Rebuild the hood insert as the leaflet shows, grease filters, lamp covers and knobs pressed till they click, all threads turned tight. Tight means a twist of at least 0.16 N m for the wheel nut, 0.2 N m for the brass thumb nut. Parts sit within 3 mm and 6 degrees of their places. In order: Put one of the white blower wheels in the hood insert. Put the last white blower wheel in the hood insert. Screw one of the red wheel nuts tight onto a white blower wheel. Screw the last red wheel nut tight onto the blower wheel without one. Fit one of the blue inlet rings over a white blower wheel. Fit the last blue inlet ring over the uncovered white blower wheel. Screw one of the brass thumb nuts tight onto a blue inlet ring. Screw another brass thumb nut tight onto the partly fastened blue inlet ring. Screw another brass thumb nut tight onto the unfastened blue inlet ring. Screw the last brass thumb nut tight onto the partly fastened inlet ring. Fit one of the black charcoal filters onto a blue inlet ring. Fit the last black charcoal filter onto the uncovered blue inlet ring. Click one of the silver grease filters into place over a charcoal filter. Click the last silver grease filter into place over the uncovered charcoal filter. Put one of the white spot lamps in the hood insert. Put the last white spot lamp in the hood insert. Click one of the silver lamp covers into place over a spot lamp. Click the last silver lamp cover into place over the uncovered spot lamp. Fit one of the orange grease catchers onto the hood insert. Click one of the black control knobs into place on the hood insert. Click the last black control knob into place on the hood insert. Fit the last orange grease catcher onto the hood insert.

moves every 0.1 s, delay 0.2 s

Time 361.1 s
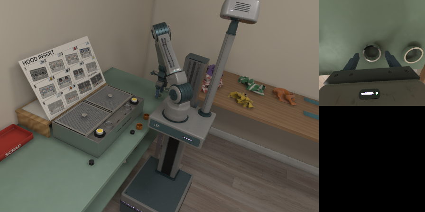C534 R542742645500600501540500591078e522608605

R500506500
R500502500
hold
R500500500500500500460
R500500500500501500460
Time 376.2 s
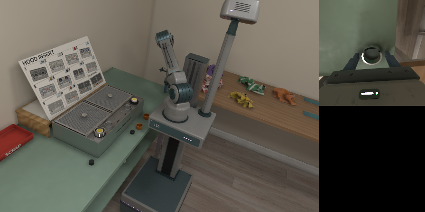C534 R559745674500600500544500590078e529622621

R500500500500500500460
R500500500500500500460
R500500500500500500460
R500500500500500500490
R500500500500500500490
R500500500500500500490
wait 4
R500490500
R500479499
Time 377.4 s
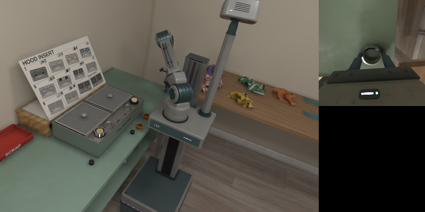C534 R559746674500600500544500590057e530623621

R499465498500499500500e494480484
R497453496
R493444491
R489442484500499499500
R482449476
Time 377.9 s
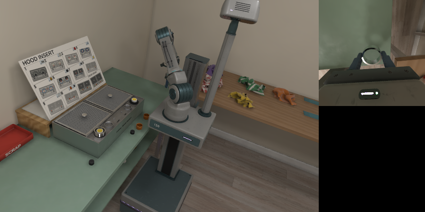C534 R558728673500600501543500590057e528610611

R475460468499499500500
R469476460499499500500
R465489455499499500500
R465497455e491484461
R469500460
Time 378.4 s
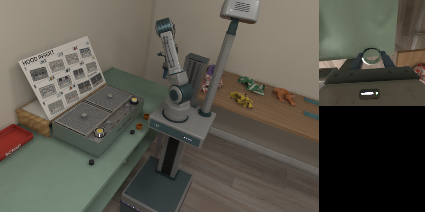C534 R546707656500600501541499591057e525594587

R477501471
R486500481
R493500491
hold
R500500500500499500500
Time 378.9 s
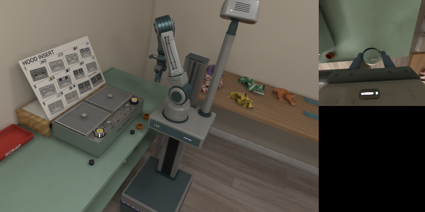C534 R533707640500600500541500591057e523589575

hold
hold
hold
B506500500
B518500501
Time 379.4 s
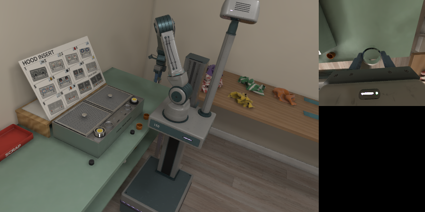C534 R533707640500600500540500592057e523589575

B531500502
B541500503
B550500504
B558500505
B563500505
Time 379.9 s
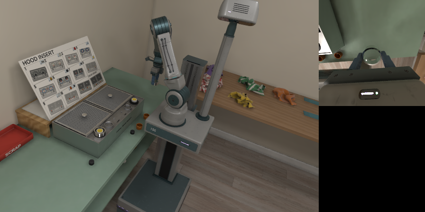C534 R526707624500600500540500592057e516589559

B565501504
B564501504
B561500503
B556500501
B548500502
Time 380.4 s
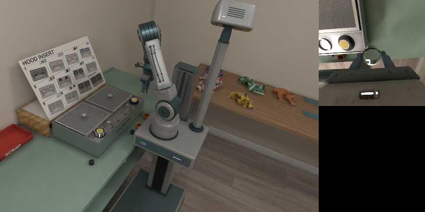C534 R510707592500600500538500592057e501589528

B538500502
B527500501
B514500501
hold
hold
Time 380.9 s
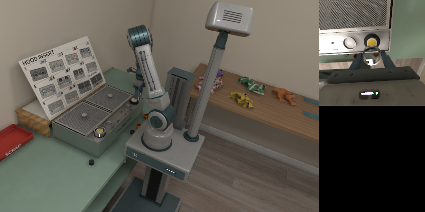C534 R502707576500600501538500593057e494589512

hold
hold
hold
hold
R495500503
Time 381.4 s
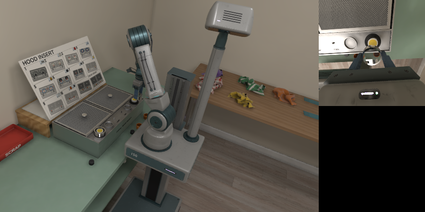C534 R502707576500600500538500593057e494589511

R490501507
R487505509500501500500
R488509508500503500500
R493511505
R498511502
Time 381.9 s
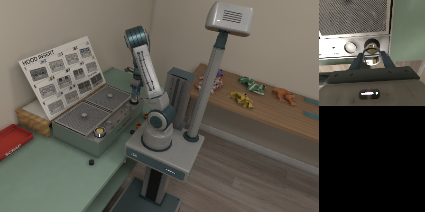C534 R498709579500600500539500592057e491591512

R500507500
hold
hold
hold
hold
R500502500
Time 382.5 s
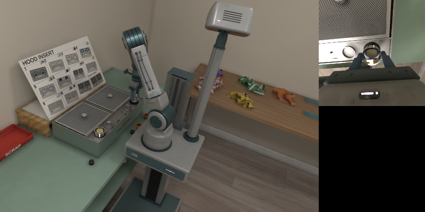C534 R497712579500600500540500591057e489594515

R500504500
R500505500499500499500
R500505500
R500506500500500500500
R500506500
R500505500
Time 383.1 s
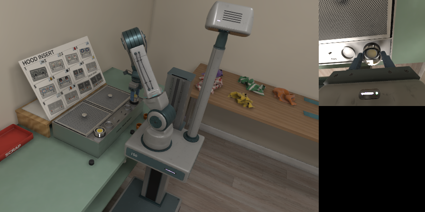C534 R497715580501600500540500591057e487595517

R500505500
R500506500
R500506500
R500505500
R500505500
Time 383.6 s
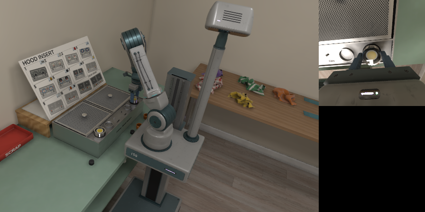C534 R497717580500600500540500591057e487596518

hold
R500500500
hold
hold
hold
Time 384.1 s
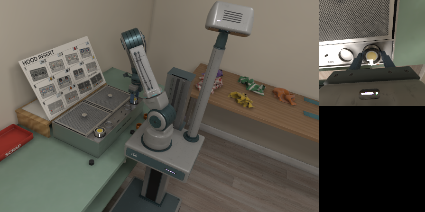C534 R497718580500600500540500591057e487597519

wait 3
R500503500
R500505500
R500507500
R500508500
R500509500
R500509500
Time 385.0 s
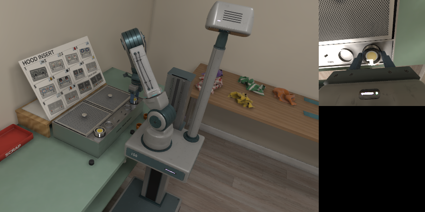C534 R497719579500600500540500591057e487597519

R500510500
R500500501
hold
hold
hold
hold
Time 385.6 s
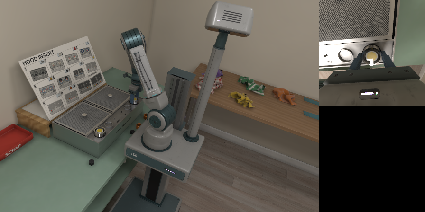C534 R497719579500600500540500592057e487597519

hold
R500499500
R500498500
hold
hold
R500500500
hold
hold
hold
R500500500500500500514
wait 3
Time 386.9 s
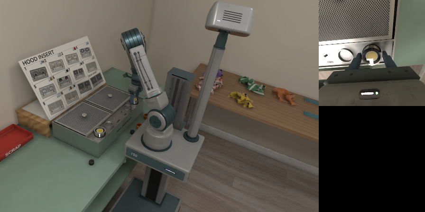C534 R497719580500600500540500592071e487597519

R500496500
R500487500
R504479499
R515479496
R528485494500500500489
R539494492
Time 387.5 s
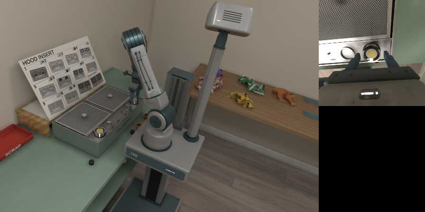C534 R498712579500600500540500592071e490593515

R543505491
R537519491
R527532494
R517542497
R509542498
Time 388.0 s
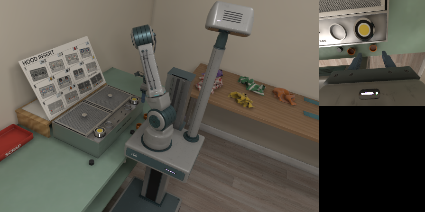C534 R517715575500600500540500592060e499592521

R504533499
R501520499
R499509500
hold
hold
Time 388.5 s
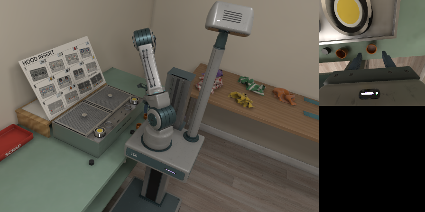C534 R521732574500600500540500592060e499599534

R500499500
hold
R500500500
R500508500500501501500
R500517499e501510514
R500521500
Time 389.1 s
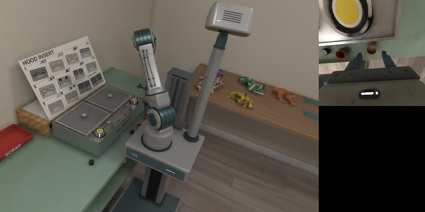C534 R521734574500600500540500591060e499599535

R500519500
R500516500
R500514499
R500509499
hold
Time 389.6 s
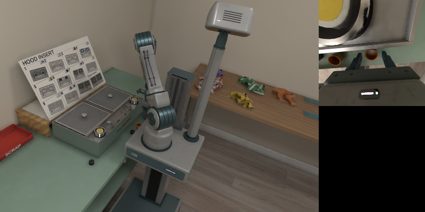C534 R521742574500600500541500591060e500604541

hold
R499499500500500500460
R499500500500500500460
R500500500500500500460
R501500500500500500490
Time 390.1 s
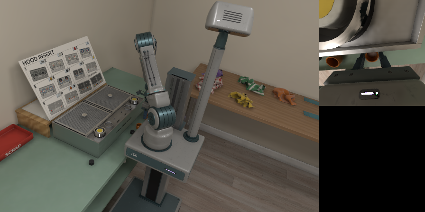C534 R521744574500600500541500591039e501605543

R500500500500500500490
R500500500500500500490
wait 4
R500490500
R500479500
R498465499
R496453498
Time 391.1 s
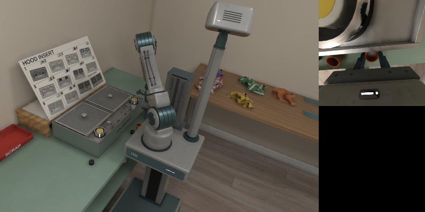C534 R521741574500600500541500591039e500603540

R491443496500499499500
R485441492
R475449488
R465462484e500483453
R454479480e494491462
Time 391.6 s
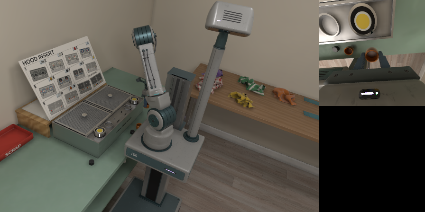C534 R516714571500600501540499592039e499588513

R448494478e489497472
R453506479e485502483
R464512484e484505492
R479516491
R492516497
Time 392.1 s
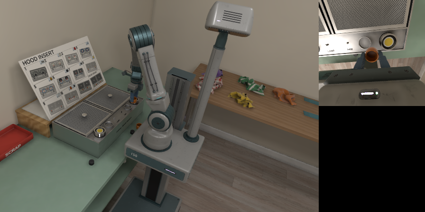C534 R492708561501600500540499592039e493586500

R499511499
hold
hold
hold
hold
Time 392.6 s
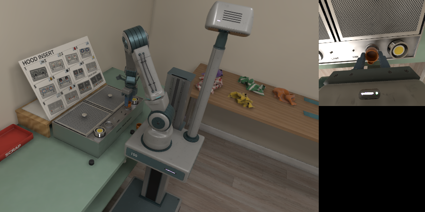C534 R489714560500600500540500592039e490588502

R499502501
R499504501
R499505501
R500505500
R500505500
R500505500
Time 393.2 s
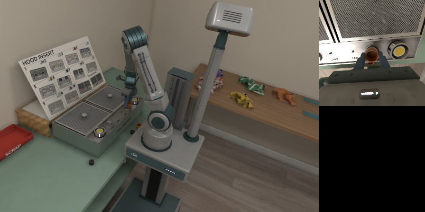C534 R488715560500600500540500592039e489589503

R500505500
R500505500
R500504500
R500504500
hold
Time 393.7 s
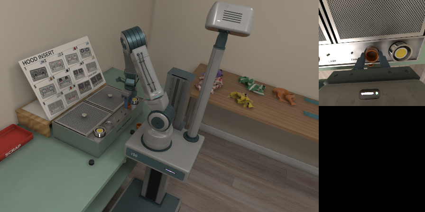C534 R488718560500600500540500592039e488590505

hold
R500500500
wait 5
R500500500500499500514
hold
hold
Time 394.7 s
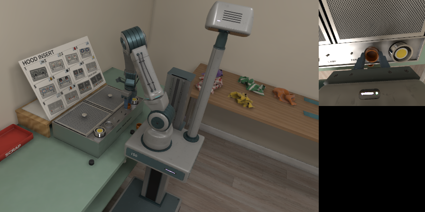C534 R488718560500600500540500592044e488590505

hold
R500495500
R500487500499500500500
R496480495
R490477488500498500500
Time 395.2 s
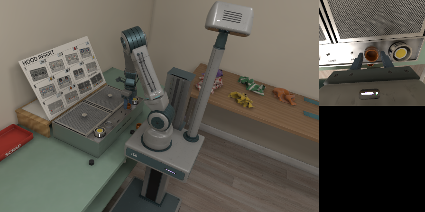C534 R488716560500600500539500592053e489589504

R481479476500495500495
R471485464500491500500
R463491456500487500500
R460495452500484500500
R462498450500481500500
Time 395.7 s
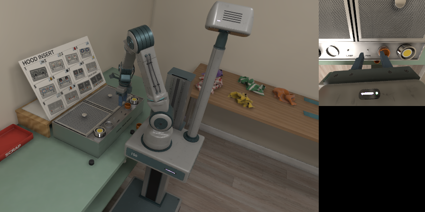C534 R476706546500600500527500596048e497583490

R464499448499479500500
R469499446499477500500
R474499443500476500500
R481500440500476501500
R487500437499475501500
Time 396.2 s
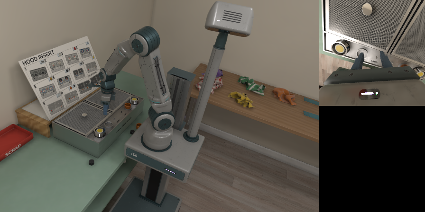C534 R458706517500600500488500599048e502581479

R493500437499475500500
R497500437500476500500
R500504437500477500500
R502510438499479500500
R502521444499481500500
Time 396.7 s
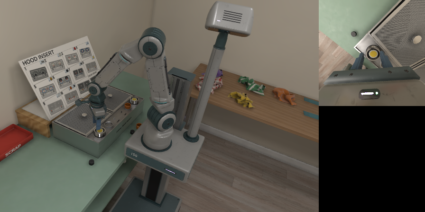C534 R454706483500600500445500584048e509580472

R502533453499483500500
R501541467499487500500
R500545482499491500500
R500540493499494500500
R500529498
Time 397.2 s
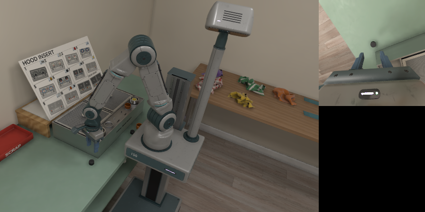C534 R455724462500600500424500565048e495587460

R500516500500499501500
R500507501
hold
hold
hold
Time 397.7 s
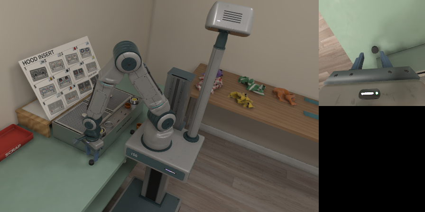C534 R455732461500600500422500562048e486591459

hold
R499506502500497499500
R498514505500494499500
R497520506499491500500
R497522506499489500500
R498518505500492500500
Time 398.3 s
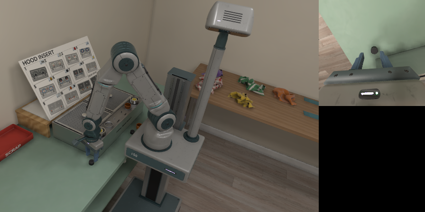C534 R455736462500600500418500557048e480595462

R499514502
R500511500
R500510501
R500506500
hold
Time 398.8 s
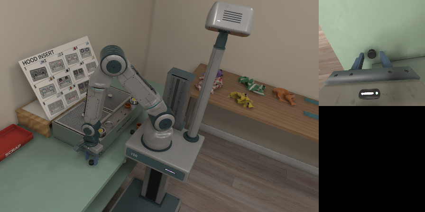C534 R454745464500600500413501550048e472601464

hold
R500500500500500500460
R500500500500500500460
R500500500500500500460
R500500500500500500490
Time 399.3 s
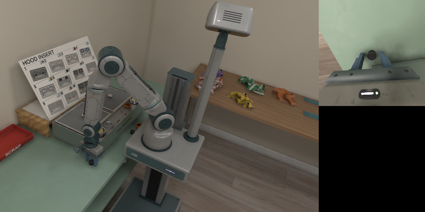C534 R454746464500600500413501550033e471601464

R500500500500500500490
R500500500500500500490
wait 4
R500490501
R500478501
R501462500501499501500e539474488
R501450501e553468488
